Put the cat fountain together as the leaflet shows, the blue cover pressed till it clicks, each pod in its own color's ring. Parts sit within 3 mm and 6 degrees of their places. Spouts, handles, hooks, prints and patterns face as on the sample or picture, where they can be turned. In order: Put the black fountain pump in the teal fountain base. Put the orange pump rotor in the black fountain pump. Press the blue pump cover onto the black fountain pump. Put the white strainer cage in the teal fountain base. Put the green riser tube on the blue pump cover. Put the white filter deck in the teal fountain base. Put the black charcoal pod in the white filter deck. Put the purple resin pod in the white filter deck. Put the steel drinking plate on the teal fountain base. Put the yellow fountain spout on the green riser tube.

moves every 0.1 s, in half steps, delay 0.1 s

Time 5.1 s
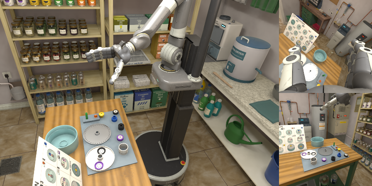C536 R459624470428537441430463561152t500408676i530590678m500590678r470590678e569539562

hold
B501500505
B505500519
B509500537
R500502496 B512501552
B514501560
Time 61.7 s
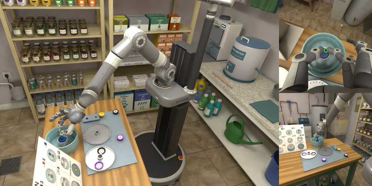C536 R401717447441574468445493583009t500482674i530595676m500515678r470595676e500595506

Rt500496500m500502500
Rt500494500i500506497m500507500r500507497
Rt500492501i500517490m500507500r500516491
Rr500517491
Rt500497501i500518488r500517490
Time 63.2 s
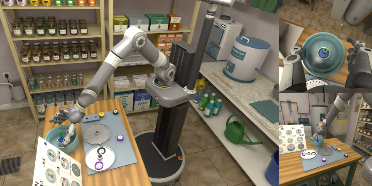C536 R401718447442575468445493583152t500408677i530591678m500590679r470591678e500595506

R500476500
R502462499
R504450500502496499500t500504500i500495500m500497499r500495500
R514456496502488496500t500512500i500487500m500489499r500487500
R522470493503482493500t500512500i500488500m500489500r500488500
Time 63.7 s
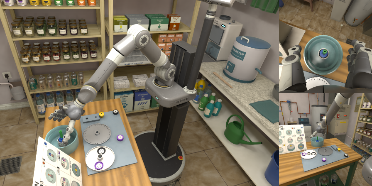C536 R402708447443575467443493582152t500410676i530587678m500587678r470587678e506590508

R529482489506476491500t500510500i500489500m500489500r500489500
R535488485508470490500t500508500i500488500m500488500r500489500
R540492484508468490500t500506500i500488500m500489500r500489500
R539496487508468490500t500506500i500489500m500489500r500489500
R540498484508468490500t500506499i500488500m500489500r500489500e483500529
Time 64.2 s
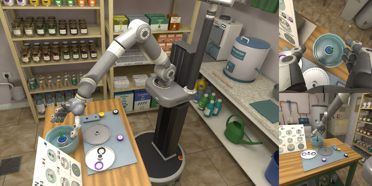C536 R412704443459582459424493564120t500425677i530567678m500569678r470568678e504587516

R539502483509468492500t500507499i500488500m500489500r500488500e483502522
R538504486509468492500t500508499i500488500m500489500r500488500e488504510
R540506484509466492500t500510500i500488500m500488500r500488500e490506504
R540506482512466493500t500510500i500488500m500488500r500488500e490508499
R542508483513468494500t500511500i500488500m500488500r500488500
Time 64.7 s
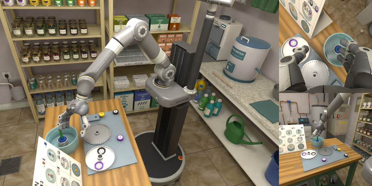C536 R423705439478588457407495536093t500435676i530550678m500552678r470551678e501588519

R539508483511468495500t500511500i500489500m500488500r500488500
R540510482511468495500t500511500i500495500m500495500r500495500
R540508482512468497500t500510500i500496500m500495500r500495500
R540510482512468497500t500512500m500496500
R540510482512468497500t500512500
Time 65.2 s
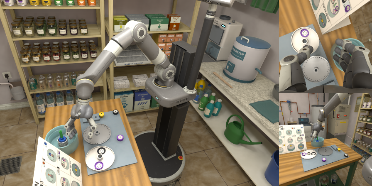C536 R435708434494593464400495505067t500450676i530539678m500540678r470539678e500590516

R542512483513468499500t500503499i500497499r500497499
R542512481513468501500t500511498i500493499m500493499r500493499
R544514480513468501500t500502500i500499500m500499500r500499500
R543516482513468501500t500511499i500496500m500495499r500496500
R540518482513468501500t500500501i500503500m500503500r500503500
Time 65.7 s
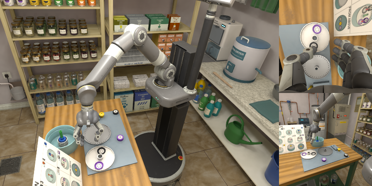C536 R447711429503597475404497474050t500461675i530534678m500534678r470534678e500593509

R542522481511468503500i500503500r500503500
R543526482512468504500
R537532484509472504500
R529534486507478503500
R517530494504488502500
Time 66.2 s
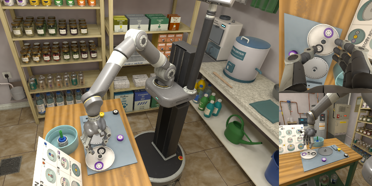C536 R458719424506599487416498446052t500461676i530537678m500537678r470537678e501597501

R508522497503494501500
hold
hold
hold
R501500502
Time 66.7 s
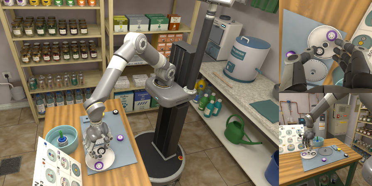C536 R460723424506599489418498443052t500461676i530537678m500537678r470537678e501599500

R500502500
R500508500
R500518500
R500534500
R500546500
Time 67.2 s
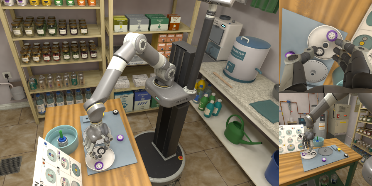C536 R460726424506599489418498443052t500461676i530537678m500537678r470537678e499601499

R500548500
R500542500t500504500i500496500m500496500r500496500
R500530500t500512500i500489500m500488500r500489500
R500518500t500512500i500489500r500489500
R500510500t500504500i500498500m500498500r500498500
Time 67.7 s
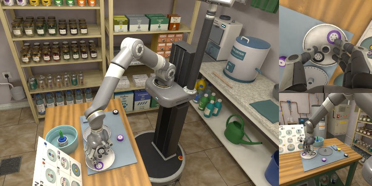C536 R460737423506599489418499443040t500467676i530531678m500530678r470531678e497606496

Rt500506499i500498500m500498500r500498500
R501504502t500512496i500494499m500494499r500494499
R501504502500500500500t500519493i500489497m500489497r500490498
Rt500518494r500490498
Rt500517494i500493498m500490497r500489497
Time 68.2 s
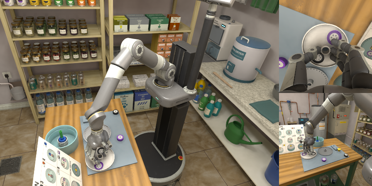C536 R460737423505599489418497443027t500475675i530521676m500526678r470527677e497606495

R499500503m500489497r500488497
R498490501i500497500m500485496r500495499
R500476500500502500500t500512496
R496454500500508500500t500510497i500500501m500487497r500500501
R490436504500514500500t500507498i500501501m500487497r500501501
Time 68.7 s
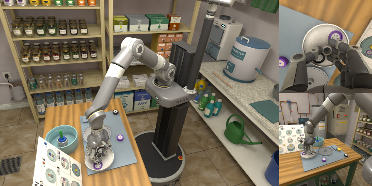C536 R460734424505599489417498444026t500479674i530516675m500529678r470516675e499603497

R484434505500524500500t500504499i500503501m500488497r500503501
R481442507502532499500t500502500i500504502m500489498r500503502
R478452507502534499500t500501500i500504501m500491498r500504501
R476464508500536500500t500499500i500504501r500504501
R478470509500536500500m500493499r500503501
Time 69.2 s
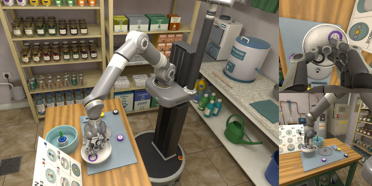C536 R455718425502599488405498468028t500477676i530520677m500528679r470519677e504596500

R478476509500536500500i500502501m500494499r500503501
R478478507500536500500m500494498r500501500
R476482508500536500500t500504499m500493498
R478484509500536500500i500499500r500499500
R479486508500534500500t500506498
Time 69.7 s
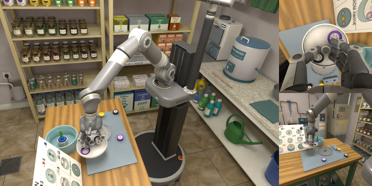C536 R448712428498599488400498503028t500474676i530523678m500526679r470522677e507594500

R476486508501534502500i500498499r500499500
R476488508501536502500m500493498
R478490507500536500500t500505499
R479490508500536500500
R479490508500536500500
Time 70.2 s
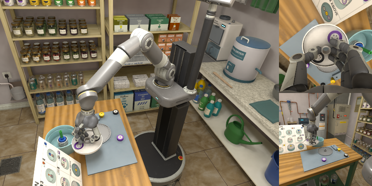C536 R442709430494599489407498537028t500475676i530521677m500526679r470521677e509594498

R478492507501534502500t500504499i500501500m500494498
R476494508501534502500
R476494508500536500500t500503499
R476494508500536500500r500501500
R478494507500536500500
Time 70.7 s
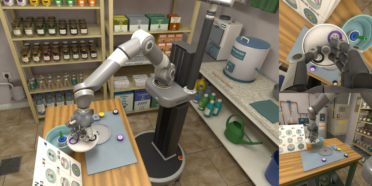C536 R435707432490599493425498567028t500475676i530521677m500526678r470521677e510596495

R478494507501536502500
R479496508501534502500t500504499m500493498r500499500
R478494507498534501500t500505499i500499500
R478494507500536500500
R476496508500536500500
